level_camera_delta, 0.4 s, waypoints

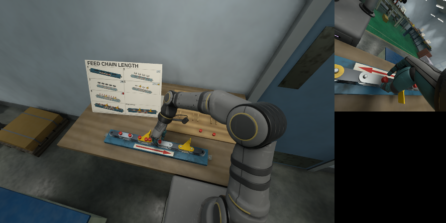R -36 577 301, 0 100 0, -69 0 -72, 14, tips 12 20 105, 12 58 105, 5 36 60. Base. Head 13 50. Camera 1503, 0 77 64, 100 0 0

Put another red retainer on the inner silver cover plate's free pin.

R537477515500515500502t500499500i500502501m500500501
